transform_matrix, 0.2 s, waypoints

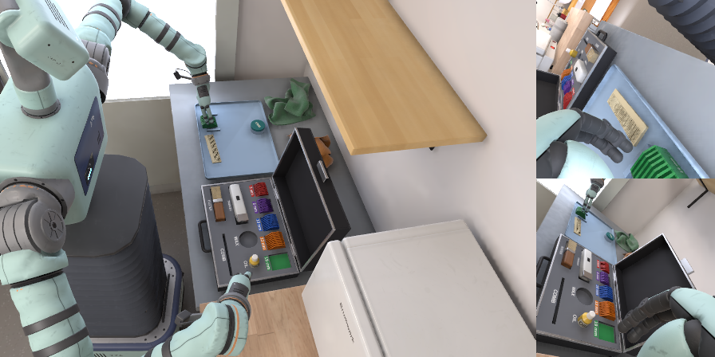R 420 -291 242, 3 10 -99, 35 93 11, 50, tips 13 8 105, 18 70 106, 3 71 105. L 315 451 48, 18 5 -98, -25 97 0, 54, tips 13 -6 105, 18 -73 106, 3 -73 106. Base. Camera 381 -592 1061, 11 60 -79, 99 -3 12
right matrix: -0.936 0.351 0.034 0.420 0.352 0.930 0.101 -0.291 0.004 0.107 -0.994 0.242; gripper: 0.050; thumb: 0.013 0.008 0.105; index: 0.018 0.070 0.106; middle: 0.003 0.071 0.105
left matrix: -0.950 -0.252 0.183 0.315 -0.247 0.968 0.048 0.451 -0.190 0.000 -0.982 0.048; gripper: 0.054; thumb: 0.013 -0.006 0.105; index: 0.018 -0.073 0.106; middle: 0.003 -0.073 0.106
base: 0.000 0.000 0.000

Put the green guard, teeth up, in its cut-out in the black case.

right matrix: -0.936 0.351 0.034 0.420 0.352 0.930 0.102 -0.291 0.004 0.107 -0.994 0.242; gripper: 0.049; thumb: 0.012 0.008 0.105
left matrix: -0.950 -0.251 0.184 0.315 -0.247 0.968 0.047 0.450 -0.190 -0.001 -0.982 0.034; gripper: 0.059; thumb: 0.013 -0.004 0.105; index: 0.018 -0.075 0.106; middle: 0.003 -0.075 0.106
